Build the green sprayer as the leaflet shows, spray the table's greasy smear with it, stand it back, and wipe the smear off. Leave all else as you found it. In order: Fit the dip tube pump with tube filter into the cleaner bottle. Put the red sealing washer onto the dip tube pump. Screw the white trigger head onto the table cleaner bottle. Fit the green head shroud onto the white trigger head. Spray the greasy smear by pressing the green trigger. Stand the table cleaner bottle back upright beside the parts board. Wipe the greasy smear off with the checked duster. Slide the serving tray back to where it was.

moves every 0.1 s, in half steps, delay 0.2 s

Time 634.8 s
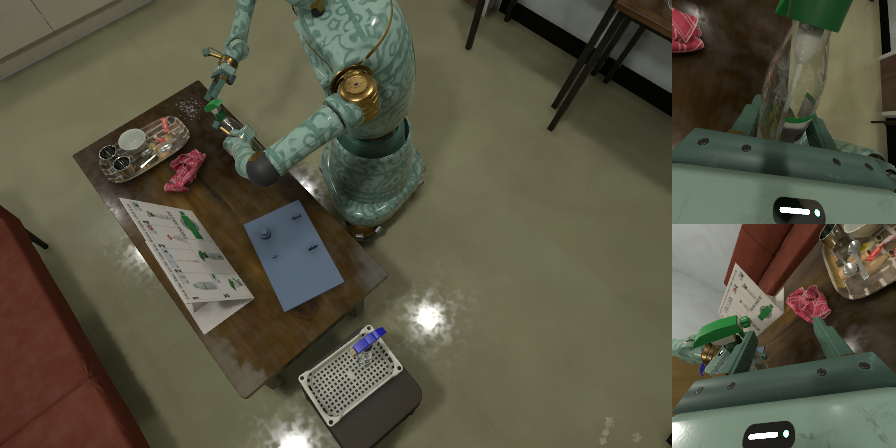C563 R376794527455531416445565553078e427733625 L408808493481569569578468553056e449728404

R463516445525504512500 L548494381506482520500e629516410
R463516445525504510500 L550496381504484520500e614490432
R461514447525506510500 L550496383504484518500e594466452
R461514447525506512500 L548496383506482518500e589464464
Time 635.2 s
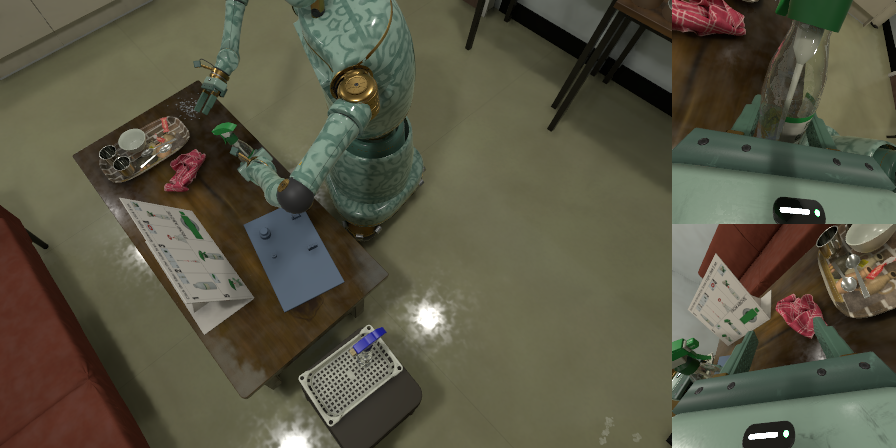C563 R368797514450540423441549564078e414734613 L418807467463562569575477562056e472728383

R463514447523504512500 L546496384506482520500e600476469
R465514445523504510500 L548498383504484520500e611496478
R465514445523504510500 L550498381504484518500e617504488
R465512447523506512500e474490410 L552498381504484518500e612508496
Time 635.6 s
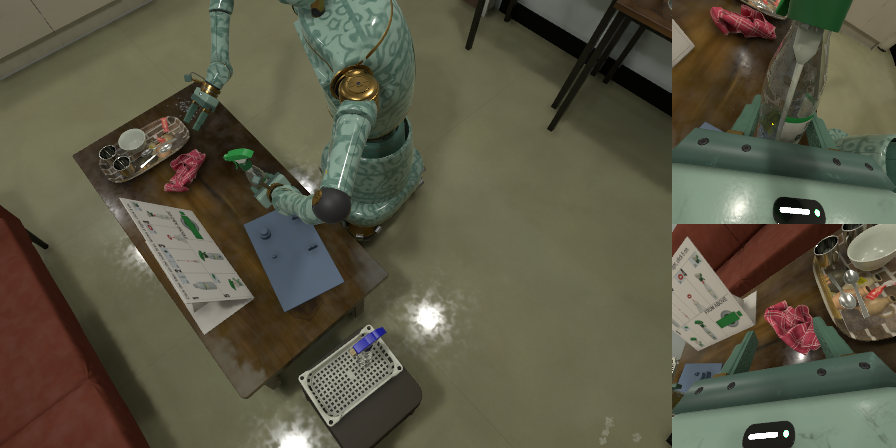C563 R360801502444549433440532573078e402729595 L429805442445553565569485571056e495722373

R465514449523506510500e483502419 L552498383504482520500e597510505
R468518453521504508500e489508425 L552498383506482520500e577508509
R472518458517502507500e496514434 L552498381506482520500e555504509
R477522468513502507500e502524450 L554498381504482520500
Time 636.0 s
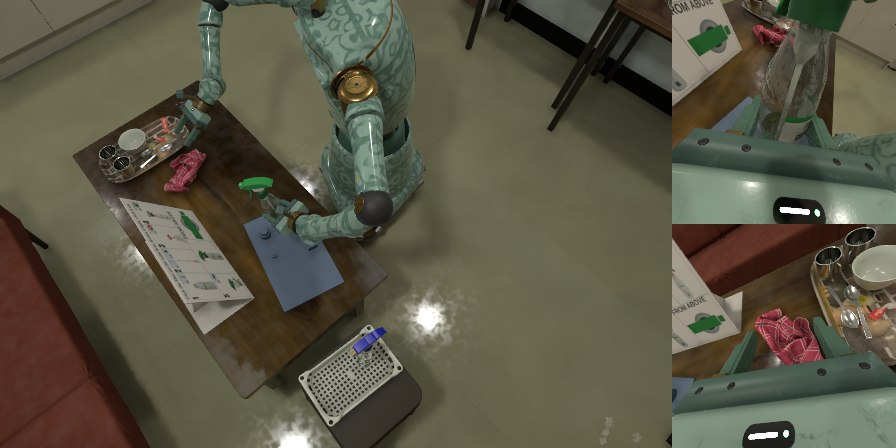C563 R352804491438555444440513579078e396727576 L440805416430542558561492579056e519723372

R482524476508502505500e504526457 L552498383504482520500
R484528481504502502500 L548500385504484520500
R487528485504502502500 L545504396504484518500
R491528489 L535520421503486514500
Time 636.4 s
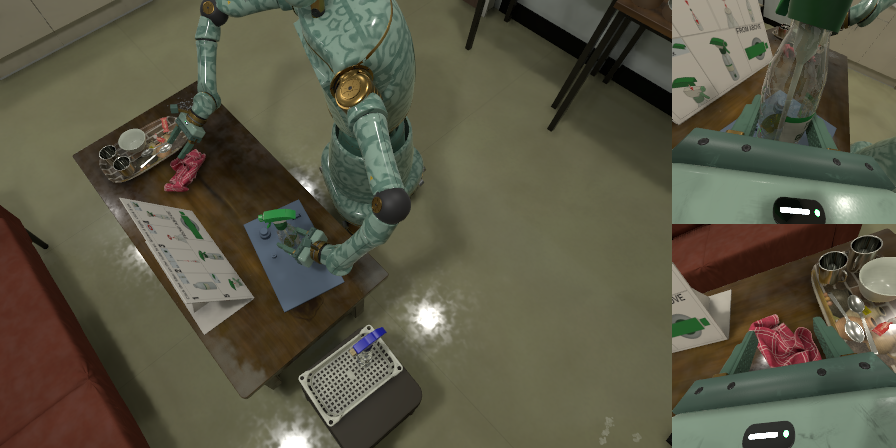C563 R346809483434557450441502581078e396732564 L452805389418529550551497586056e527724374

R491526493 L523536444503490510500
R494524497 L509544471
R496518498 L501542492
R498508500 L498526500
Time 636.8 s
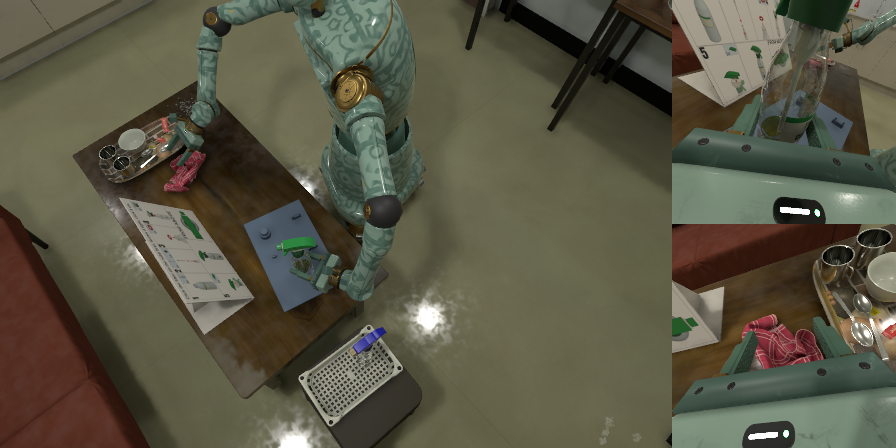C563 R343816480434558452442500581078e398737558 L460809371411518542543500590056e522732374

hold
R502498500
hold
L500498500500498502500
